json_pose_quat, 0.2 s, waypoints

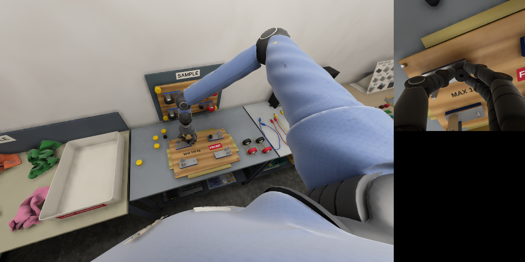R 660 -71 64, 1 -1 -100, -35 -94 0, 16, tips 0 -19 176, 15 18 178, -15 22 178. Camera 133 -21 865, 59 -13 -79, -22 -98 0
{"arm": {"position": [0.660, -0.071, 0.064], "rotation": [0.003, 0.984, -0.179, 0.004], "gripper": 0.016, "thumb": [0.000, -0.019, 0.176], "index": [0.015, 0.018, 0.178], "middle": [-0.015, 0.022, 0.178]}}

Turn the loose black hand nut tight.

{"arm": {"position": [0.659, -0.071, 0.065], "rotation": [-0.001, 0.921, -0.390, 0.004], "gripper": 0.001, "thumb": [0.000, -0.004, 0.170], "index": [0.015, 0.005, 0.173], "middle": [-0.015, 0.006, 0.173]}}
